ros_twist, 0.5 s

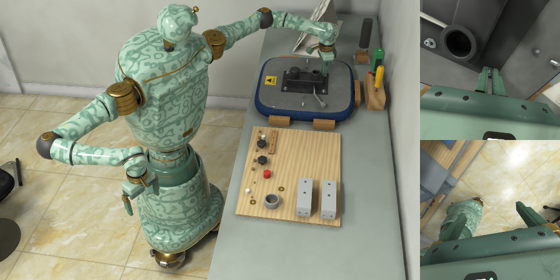R 358 -408 110, -1 0 -100, 0 -100 0, 110. L 374 687 87, 0 0 -100, -73 68 0, 10. Base. Camera 1353 -1007 1367, -55 52 -66, 72 69 -6

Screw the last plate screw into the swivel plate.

right_twist: {linear: {x: 0.000, y: 0.000, z: 0.000}, angular: {x: 0.00, y: 0.00, z: 0.00}}
right_gripper: {position: 0.110}
left_twist: {linear: {x: -0.002, y: 0.003, z: -0.001}, angular: {x: 0.00, y: 0.00, z: 0.00}}
left_gripper: {position: 0.007}
cmd_vel: {linear: {x: 0.000, y: 0.000}, angular: {z: 0.000}}
